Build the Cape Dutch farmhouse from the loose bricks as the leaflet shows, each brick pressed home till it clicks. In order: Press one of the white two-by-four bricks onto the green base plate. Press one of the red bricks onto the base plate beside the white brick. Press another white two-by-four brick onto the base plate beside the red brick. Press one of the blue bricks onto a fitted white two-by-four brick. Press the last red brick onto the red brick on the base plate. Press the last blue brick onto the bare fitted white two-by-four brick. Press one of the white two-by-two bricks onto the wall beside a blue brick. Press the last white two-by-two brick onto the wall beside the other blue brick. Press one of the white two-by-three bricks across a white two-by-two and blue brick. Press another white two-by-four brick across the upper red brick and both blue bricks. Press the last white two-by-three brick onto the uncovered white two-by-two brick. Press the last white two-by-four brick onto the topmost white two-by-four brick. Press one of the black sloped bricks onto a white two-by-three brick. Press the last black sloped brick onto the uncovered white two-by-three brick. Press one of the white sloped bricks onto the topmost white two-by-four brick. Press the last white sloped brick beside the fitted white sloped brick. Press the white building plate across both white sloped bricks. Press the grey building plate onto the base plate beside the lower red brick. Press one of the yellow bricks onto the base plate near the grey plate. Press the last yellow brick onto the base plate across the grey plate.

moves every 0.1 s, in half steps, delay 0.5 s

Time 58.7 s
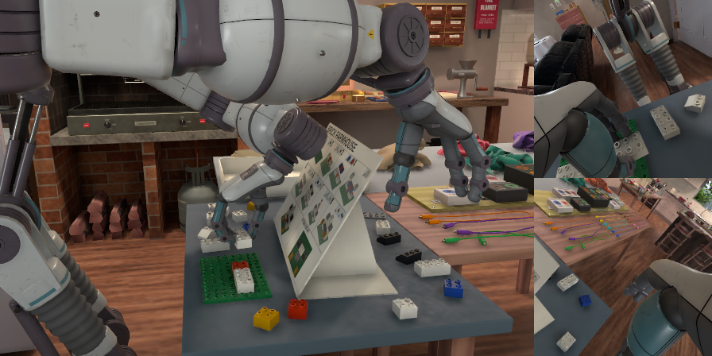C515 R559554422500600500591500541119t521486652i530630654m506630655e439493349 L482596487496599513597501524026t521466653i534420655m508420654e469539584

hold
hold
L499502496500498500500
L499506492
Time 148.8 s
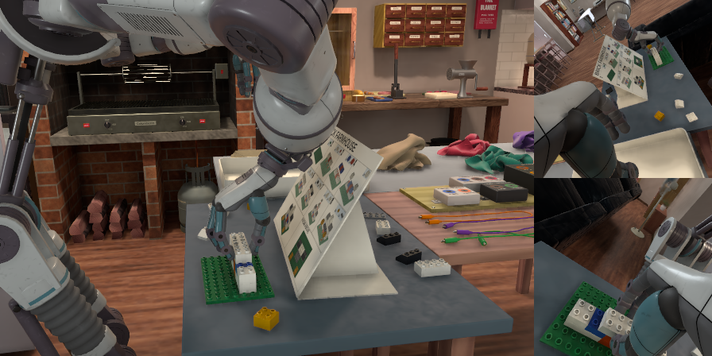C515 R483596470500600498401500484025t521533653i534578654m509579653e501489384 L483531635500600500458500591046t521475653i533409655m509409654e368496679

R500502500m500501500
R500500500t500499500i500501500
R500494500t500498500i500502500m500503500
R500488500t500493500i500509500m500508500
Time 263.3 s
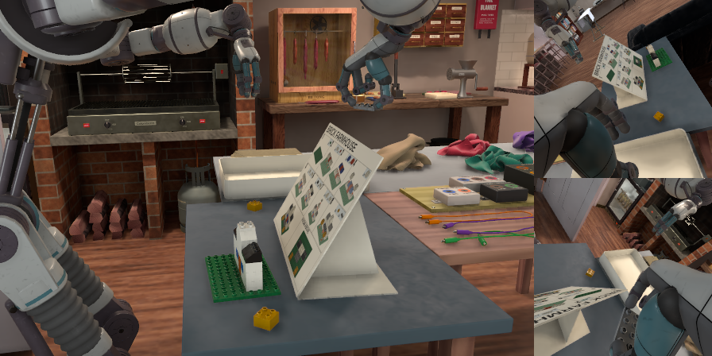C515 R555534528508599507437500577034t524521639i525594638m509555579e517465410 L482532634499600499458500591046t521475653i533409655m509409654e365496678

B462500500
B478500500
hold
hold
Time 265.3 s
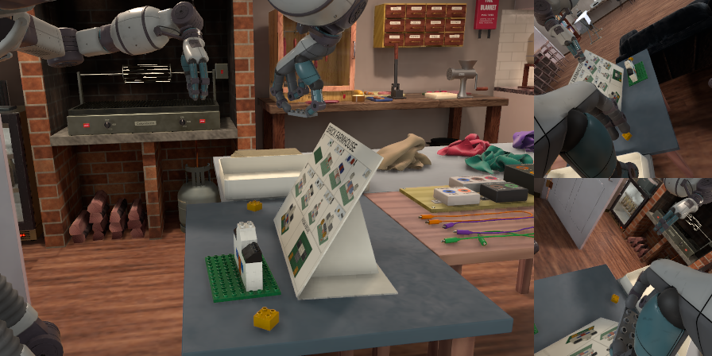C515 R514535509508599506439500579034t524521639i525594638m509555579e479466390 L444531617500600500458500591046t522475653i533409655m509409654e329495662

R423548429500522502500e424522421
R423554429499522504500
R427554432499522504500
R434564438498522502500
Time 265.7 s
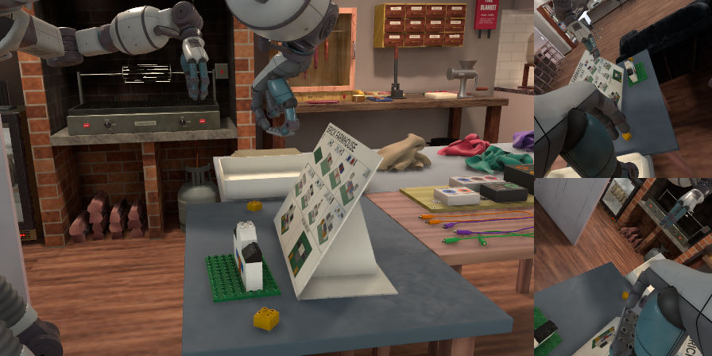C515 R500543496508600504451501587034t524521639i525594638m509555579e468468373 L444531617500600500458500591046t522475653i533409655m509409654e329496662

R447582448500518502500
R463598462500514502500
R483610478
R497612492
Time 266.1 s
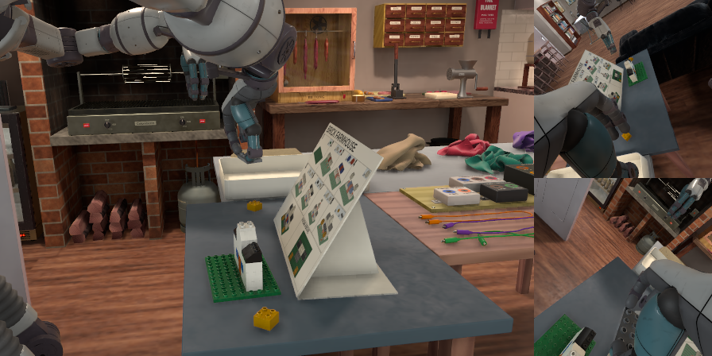C515 R484553481508600502465501594034t524521639i525594638m509555579e453473356 L444531617500600500458500591046t522475653i533409655m509409654e328496662

R506606499e542508529
R508596501e542514533
R510580503e533520526
R504570501e525526521
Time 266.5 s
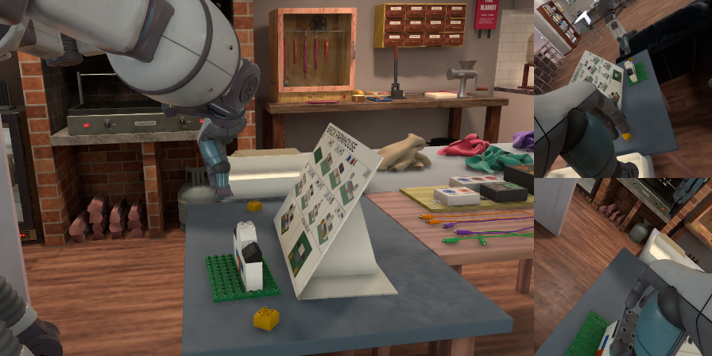C515 R473570470506600501478500598034t524521639i525594638m509555579e440479347 L444531617500600500458500591046t522475653i533409655m509409654e328495662

R504552501
R504536500
R502520500
hold
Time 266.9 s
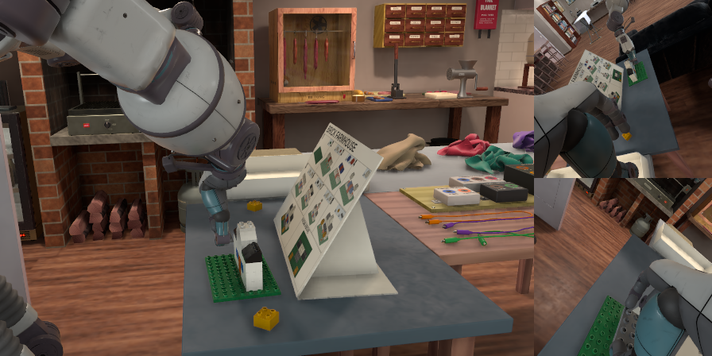C515 R473592470506600501479501598034t524521639i525594638m509555579e447482352 L444531617500600500458500591046t522475653i533409655m509409654e329495662

R500500500
hold
hold
hold
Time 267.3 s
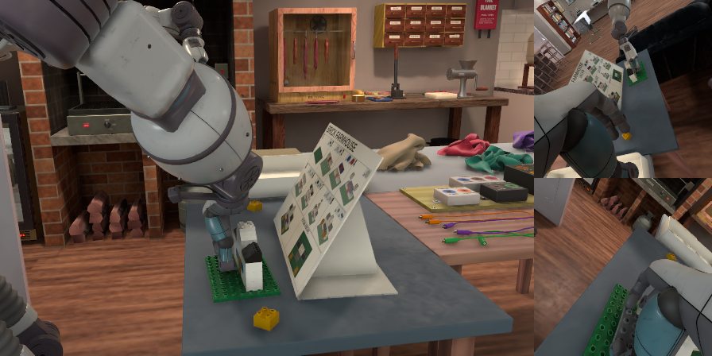C515 R474603470506600501479501598034t524521639i525594638m509555579e452486356 L444531617500600500458500591046t522475653i533409655m509409654e329495662

R506508503
R511516505498500500500
R510516503
R506510501
R502506502
R500504500
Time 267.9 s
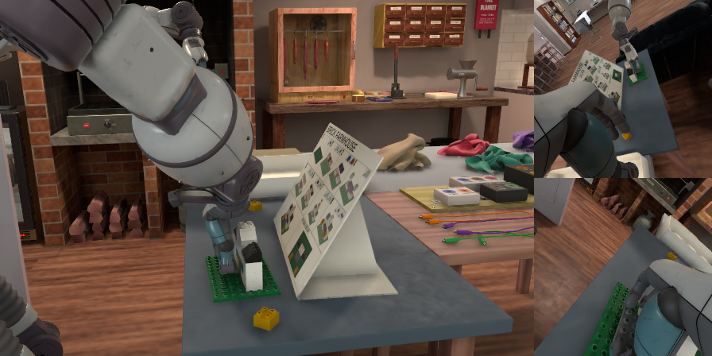C515 R474604470506600501479501598034t524521639i525594638m509555579e452486356 L444531617500600500458500591046t522475653i533409655m509409654e329496662

R500506500
R500508500
R500506500
hold
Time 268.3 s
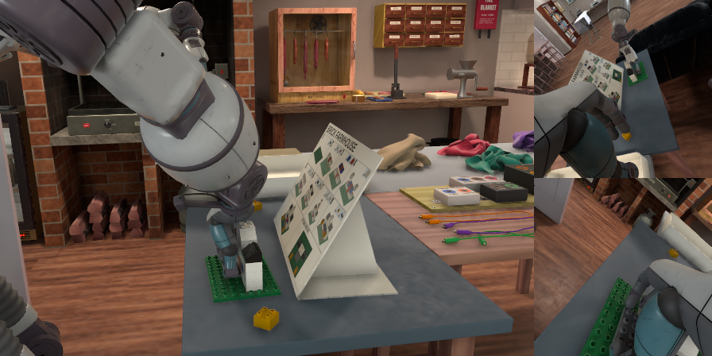C515 R476607470506600500479502598034t524521639i525594638m509555579e454487358 L444531617500600500458500591046t522475653i533409655m509409654e329496662

hold
hold
hold
R500502500t500506499i500495499
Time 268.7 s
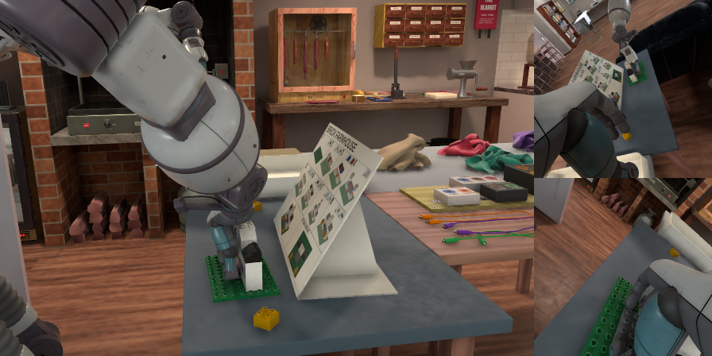C515 R476608470506600500479501598034t524520639i525594638m509555579e455488359 L444531617500600500458500591046t522475653i533409655m509409654e329495662

R500500500t499500500i500499500
R500498500t500499501i500501501
Rt499499502i500501502
R500496500t498499502i499502503
R500492500t499498503i499502503
R500486500t500499502i500501503
R500482500
R500486500i500500501
hold
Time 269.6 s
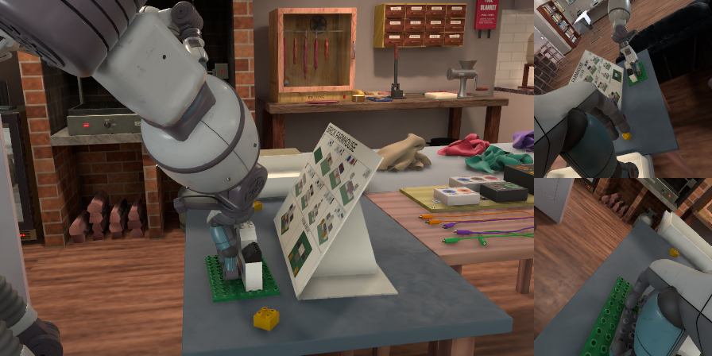C515 R476608470506600500479502598035t523519639i525595639m509555579e455488359 L444531617500600500458500591046t522475653i533409655m509409654e329496662

hold
Ri499501501m500499504
R500498502500498500500t499499502i499502503m500500507
R495488505504488498500t498496507i498505508m500499509
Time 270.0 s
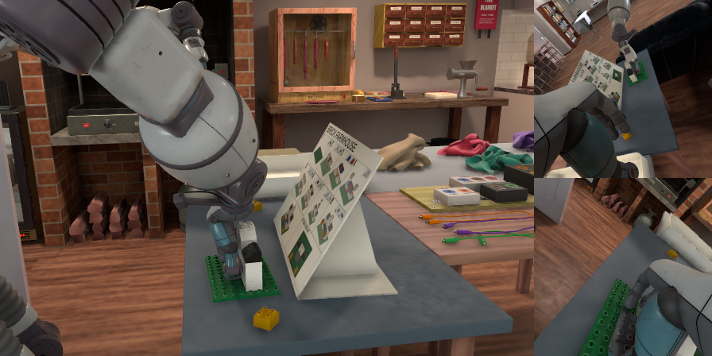C515 R476605470506600500479502598037t523518642i524596642m509555579e453487358 L444531617500600500458500591046t522475653i533409655m509409654e329495662

R491480509507480495500t499496510i499502510m500500508
R486480518509474495500t500497508m500500506
R485486524509472495500t500499504i500503504m500500504e511500511
R486492530509472495500t502499502e518502516
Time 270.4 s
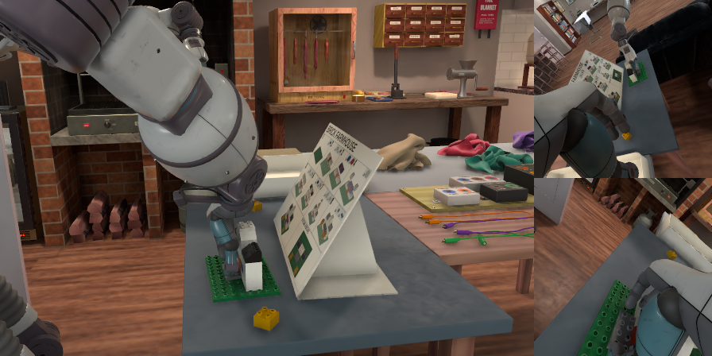C515 R476605470506600500479502598037t523518642i523597643m509555581e453487357 L444531617500600500458500591046t522475653i533409655m509409654e329496662

R488494530511474495500t502498501e516506516
R487496528510476497500
R491496521508480497500t498499500
R493500511m500500501
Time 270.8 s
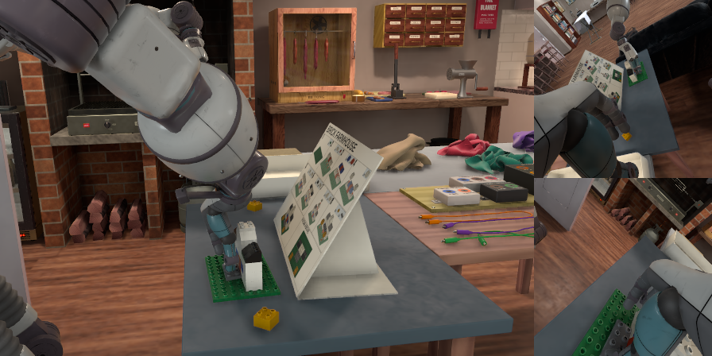C515 R474601473509599506465497593044t522513652i522601653m509554591e453487357 L444531617500600500458500591046t522475653i533409655m509409654e329495662

R499500504502496500500
hold
R500500500
hold
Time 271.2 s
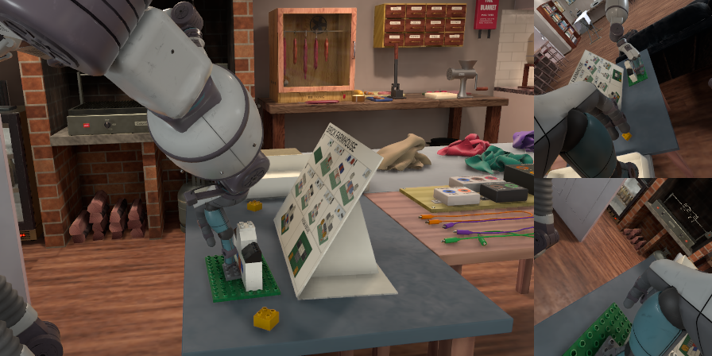C515 R472599480511598515448493585047t524512653i522604654m509554592e456488360 L444531617500600500458500591046t522475653i533409655m509409654e329495662

hold
R504506500
R506514499
R504516500
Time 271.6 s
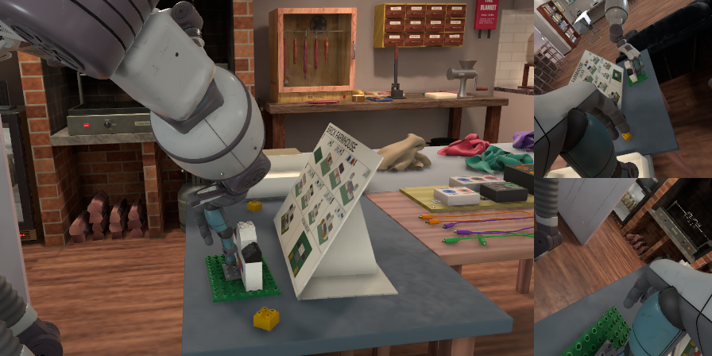C515 R471600481510598517445492583047t521512653i522604654m509554593e457489361 L444531617500600500458500591046t522475653i533409655m509409654e329495662

R502512500
R500506500
R500506500
hold
hold
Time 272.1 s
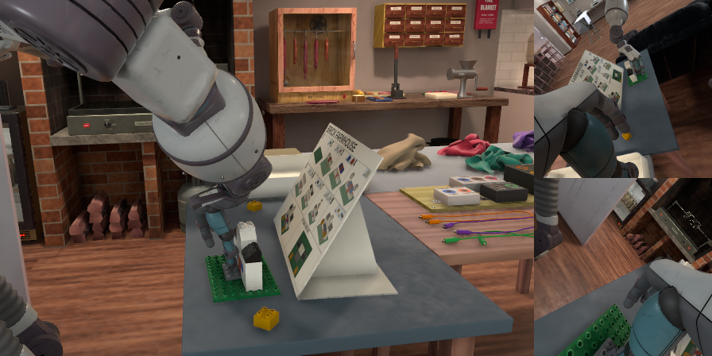C515 R472601481510598517445492583047t521512653i522604654m509554593e457489361 L444531617500600500458500591046t522475653i533409655m509409654e329495662

Rt501499500
R502506502
hold
Rt501499500
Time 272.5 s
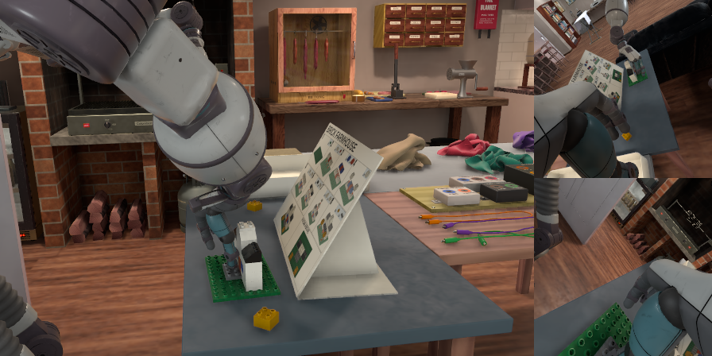C515 R472602481511598516445492583047t521512653i522604654m509554593e458490362 L444531617500600500458500591046t522475653i533409655m509409654e329495662

R500504500
R500500500
R500498500
R500494500
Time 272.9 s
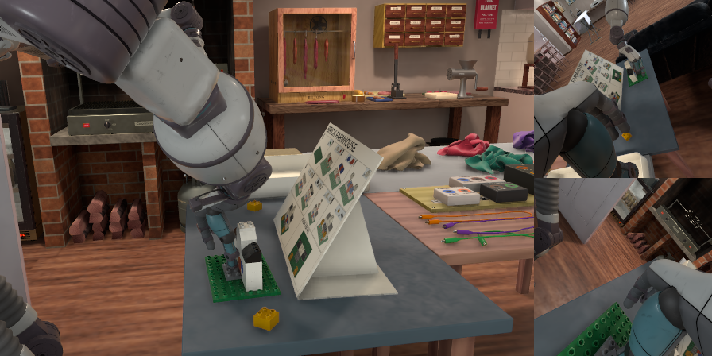C515 R472602481511598516445493583047t521512653i522604654m509554593e458490362 L444531617500600500458500591046t522475653i533409655m509409654e329495662

hold
hold
hold
hold
Rt499500500
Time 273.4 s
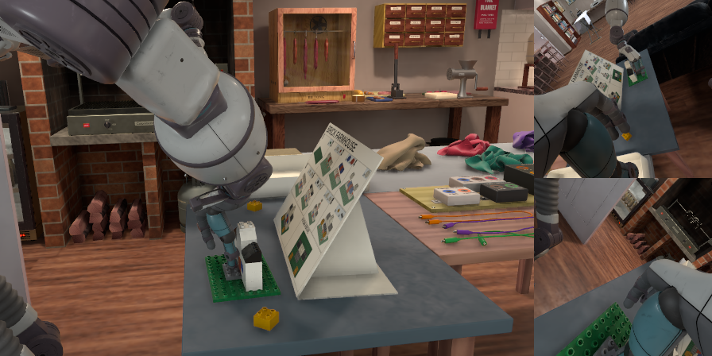C515 R472602481511598516445492583047t522511653i522604654m509554593e458490362 L444531617500600500458500591046t522475653i533409655m509409654e329496662

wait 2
R500500498
hold
R500504498
R498506500
R500506500
R500504500
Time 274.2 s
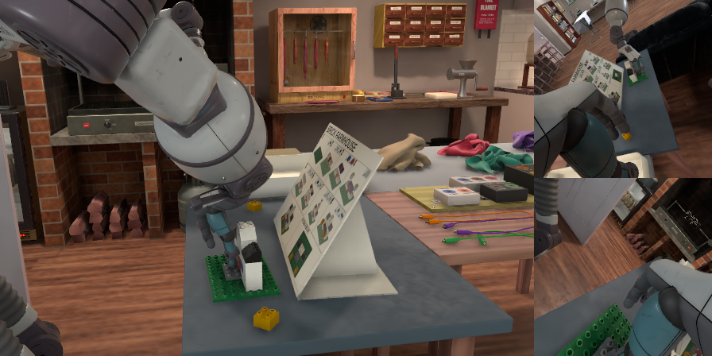C515 R472601481510598517445492583047t521511653i522604654m509554593e458490362 L444531617500600500458500591046t522475653i533409655m509409654e329495662

R500504500
R500504502
hold
R502504502t501501500
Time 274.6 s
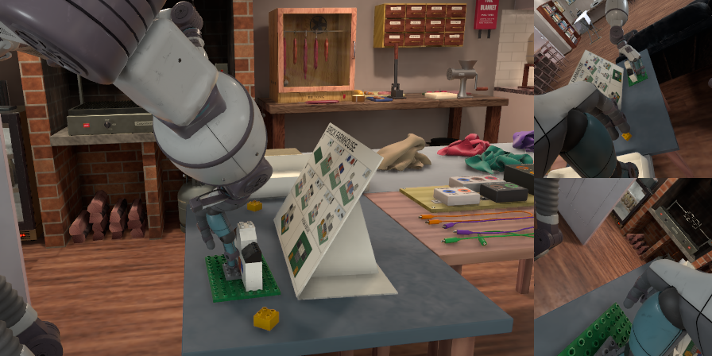C515 R472602480510598517445492583047t521511653i522604654m509554593e457490362 L444531617500600500458500591046t522475653i533409655m509409654e329495662

hold
hold
R500502502
R500500502
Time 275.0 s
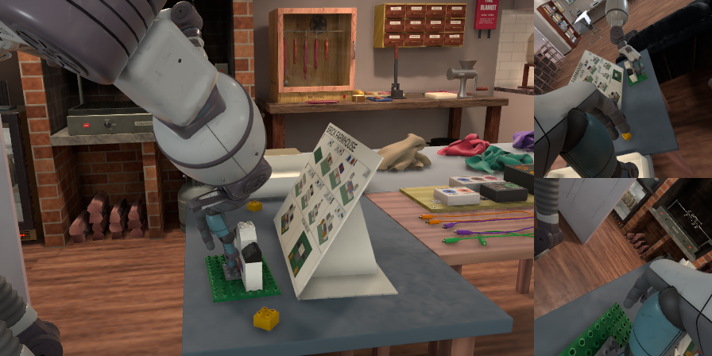C515 R472602480511598516445492583048t521511653i522604654m509554593e458490362 L444531617500600500458500591046t522475653i533409655m509409654e329495662

R500496500
R500494500
Rt499501500
Rt499500500
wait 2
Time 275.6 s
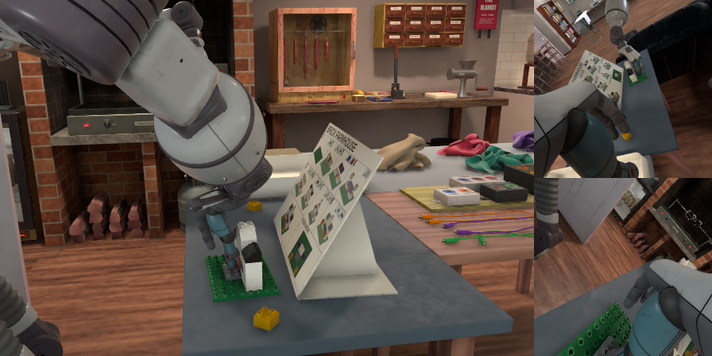C515 R472602481511598516445492583047t522511653i522604654m509554593e458490362 L444531617500600500458500591046t522475653i533409655m509409654e329496662

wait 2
R498500498
R498504498
R500506498
R500506500
R500504500
R500504502
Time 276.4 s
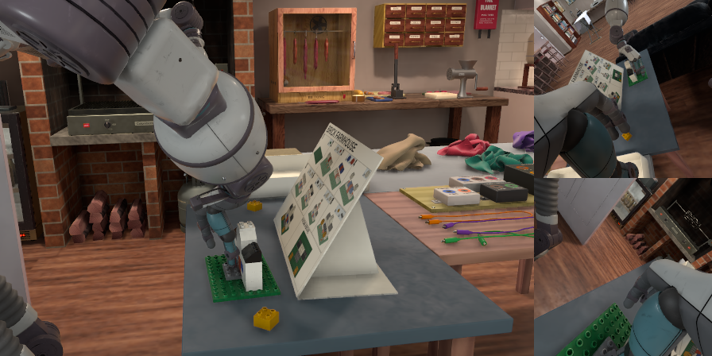C515 R472601481510598517445492583047t521512653i522604654m509554593e457490362 L444531617500600500458500591046t522475653i533409655m509409654e329495662

hold
R502504502
hold
hold
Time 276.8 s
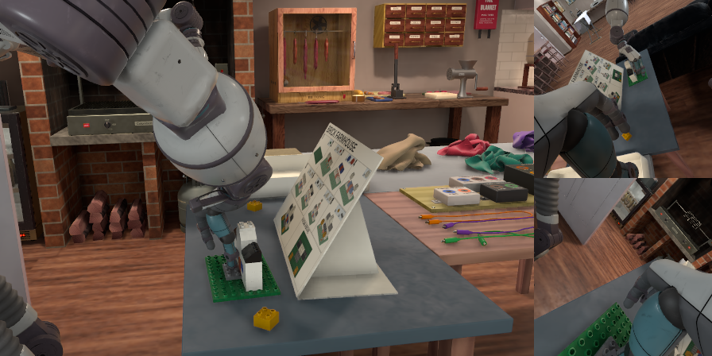C515 R472602480510598517445492583047t521512653i522604654m509554593e457490362 L444531617500600500458500591046t522475653i533409655m509409654e329495662

hold
hold
R500500502
R500496500
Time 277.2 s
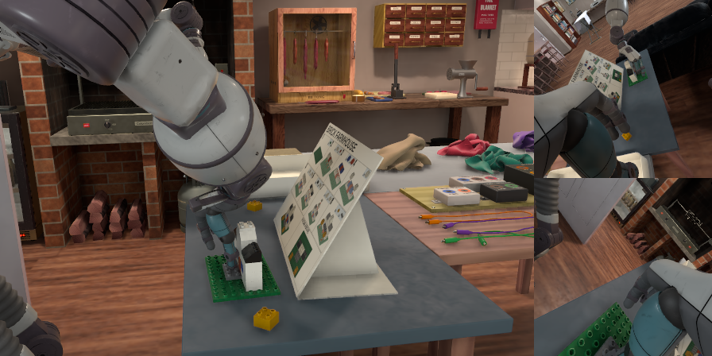C515 R472602481511598516445492583047t522512653i522604654m509554593e458490362 L444531617500600500458500591046t522475653i533409655m509409654e329495662

R500494500
hold
hold
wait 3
R502506500
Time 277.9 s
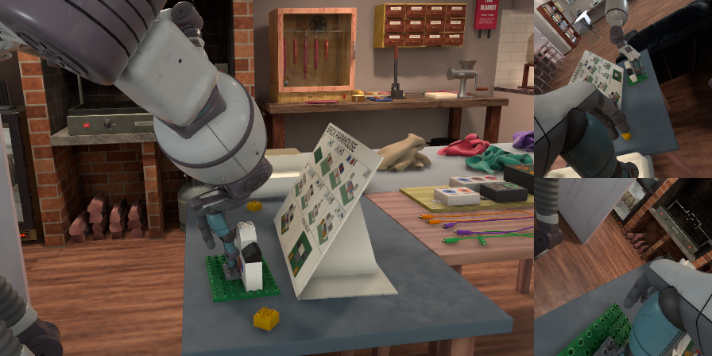C515 R472602481510598516445492583047t521512653i522604654m509554593e457490362 L444531617500600500458500591046t522475653i533409655m509409654e329495662

R502514502e507500505
R502518502e509502509
R500522500e507506509
R500532500e507514509
R500536500e507516509
R500536500t501500501
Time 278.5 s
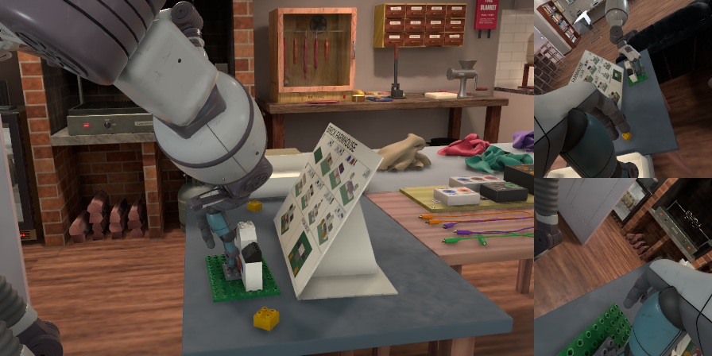C515 R472601481510598517445492583047t521512653i522604654m509554593e457490362 L444531617500600500458500591046t522475653i533409655m509409654e329495662

hold
hold
Rt503500501
Rt502499501
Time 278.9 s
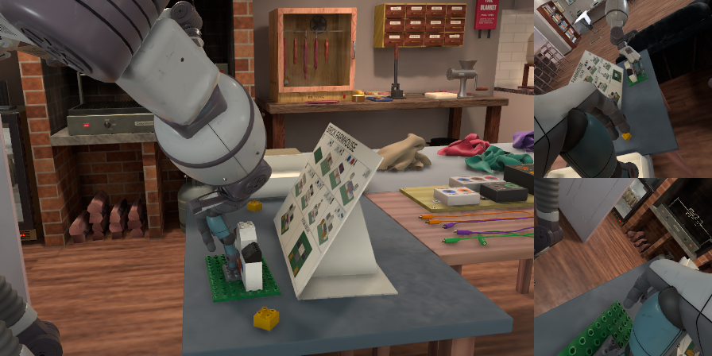C515 R472603481512598515446494584047t521512653i522604654m509554593e459489363 L443531617500600500458500591046t521475653i533409655m509409654e329495661

R502522500
R502512498t501499502
R500504500
R500498500t502498501
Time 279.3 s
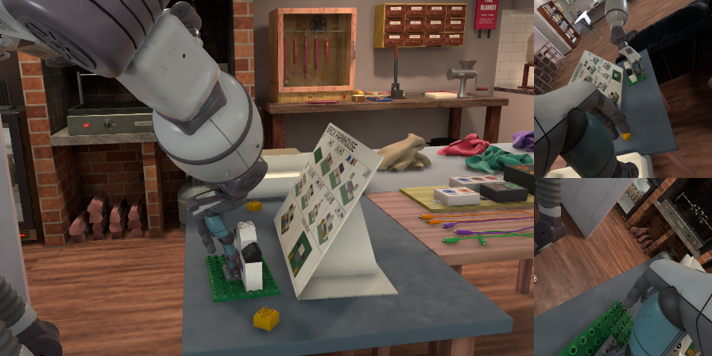C515 R472604481514598513446497584047t520512652i522604654m509554593e460489364 L443531617500600500458500591046t522475653i533409655m509409654e329496662

R498492500t501497500
R498484498t500497500
R498486500
Rt499500499
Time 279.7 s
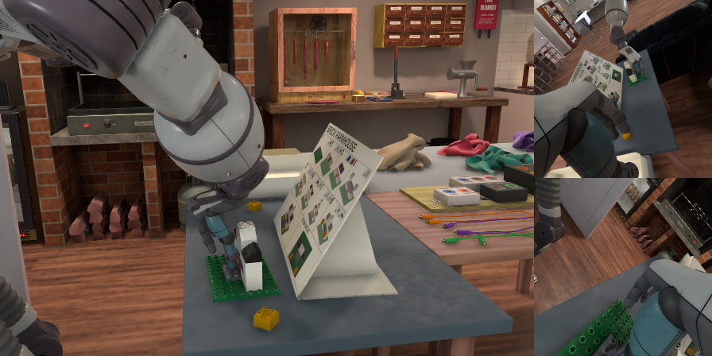C515 R472604481513598513446497584046t521513653i522604654m509554593e459489364 L443531617500600500458500591046t522475653i533409655m509409654e328496662

Rt499501499
hold
R498500498i500498497
R491490491t500502498i500495492
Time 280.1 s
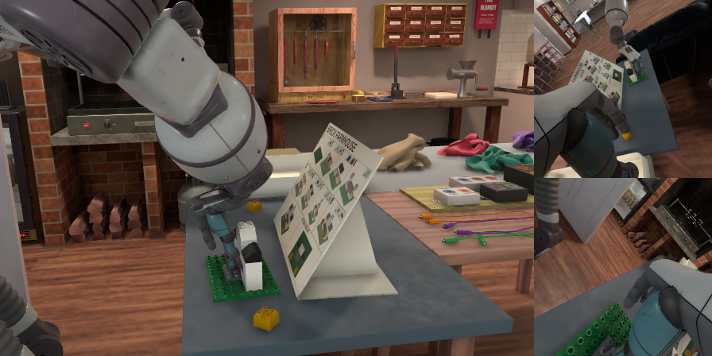C515 R472601481511598516445493583048t523511654i522604654m509554593e458489362 L444531617500600500458500591046t522475653i533409655m509409654e329496662

R483482480t500505492i500495492
R483484458498496502500i501496492
R486492435496490502500t500503494i501496492
R506494417492484503500t501502494i502496492
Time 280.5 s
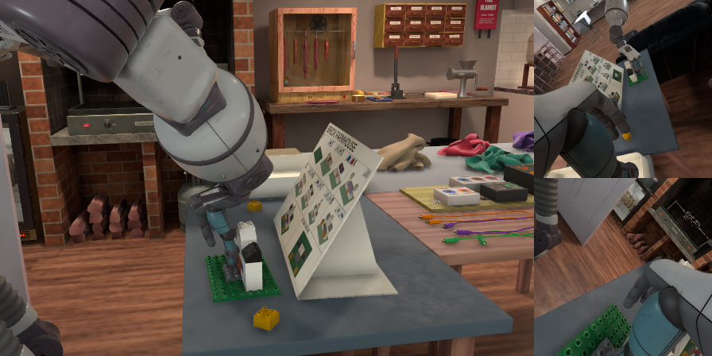C515 R472601481510598517445492583047t522511653i522604654m509554593e457489362 L444531617500600500458500591046t522475653i533409655m509409654e329495662

R523494406491480505500t502505491i501498495e470480473
R536492405491478505500t501506497i500497501m500500499
R543492406491478505500t500501498i500501500m499500500
R547496407489478505500t500500497i500500499
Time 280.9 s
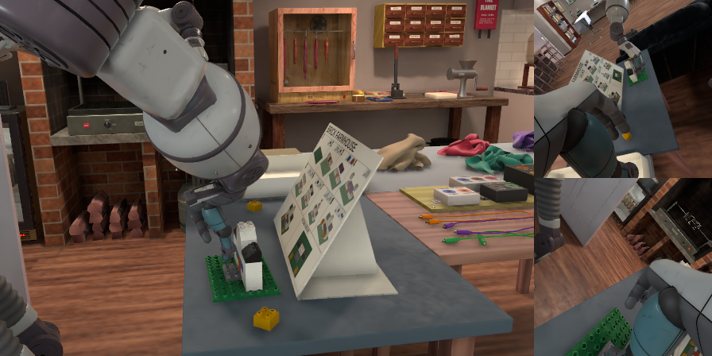C515 R470598476510598516444492583039t522516647i522598646m509554593e453488357 L444531617500600500458500591046t522475653i533409655m509409654e329495662

R553500411488478503500t500500496
R560506418488478503500
R565512425488480503500m501500500
R565518439488482501500e536502528
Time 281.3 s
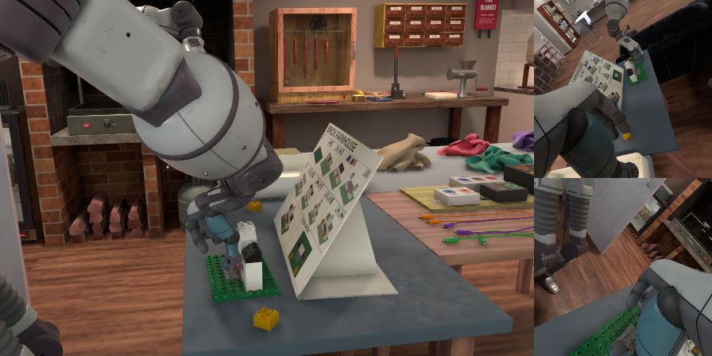C515 R473596458506599513434494575032t523521639i524594639m509554593e446485351 L444531617500600500458500591046t522475653i533409655m509409654e328495662

R559522452490482501500
R544524468492486499500
R528526478492490501500
R513518490
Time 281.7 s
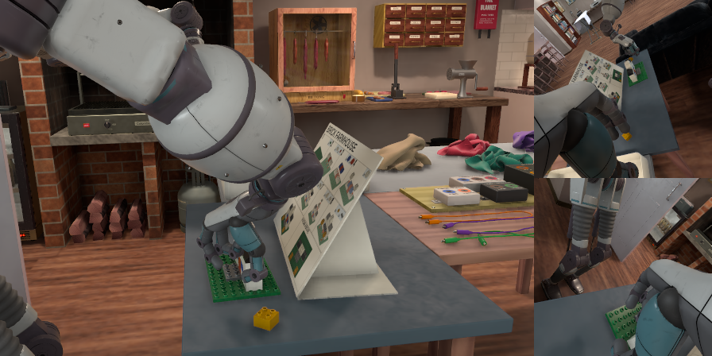C515 R483596439502600507423497564032t523522637i524594638m508554593e445484350 L444531617500600500458500591046t522475653i533409655m509409654e329495662

R506506497498498498500
hold
R500500500
hold
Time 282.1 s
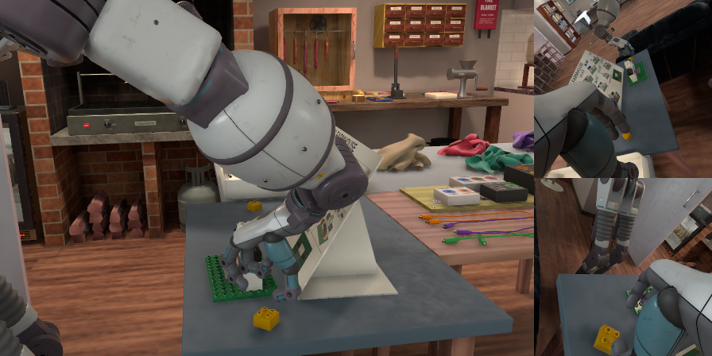C515 R494600429500600502416498555032t523522636i524594638m509554593e451485355 L444531617500600500458500591046t522475653i533409655m509409654e329495662

hold
hold
R500526500500496500500t501503497i501497497
R498548498500492500500t501507497i501493497
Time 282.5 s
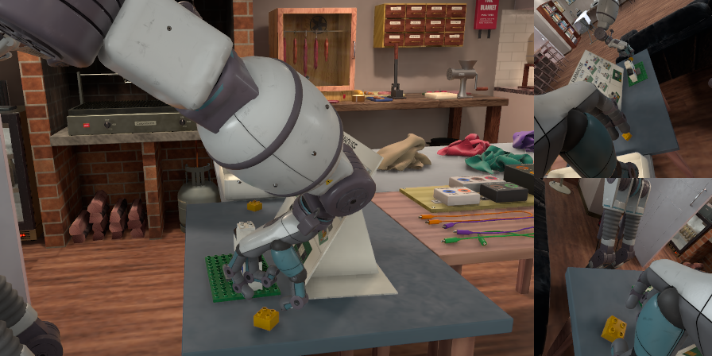C515 R496602427500600500415500553032t523522636i524594638m509554593e453486357 L444531617500600500458500591046t522475653i533409655m509409654e329495662

R498548498t501510497i502491498
R500528502t500510499i501490500
R500512500i501489500
Rt500505500i501493500
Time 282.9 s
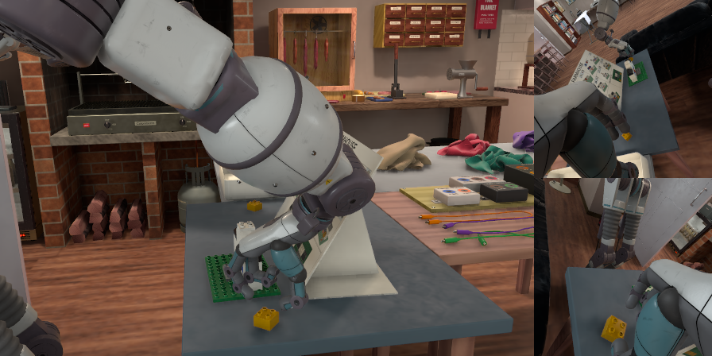C515 R496602427500600500415500553032t523522636i524594638m509554593e453486357 L444531617500600500458500591046t522475653i533409655m509409654e329495662

Rt500496500i500498499
Rt501502498i501495497m500500497
R500502500t502508496i502490495m500499496
Rt502512495i502490495
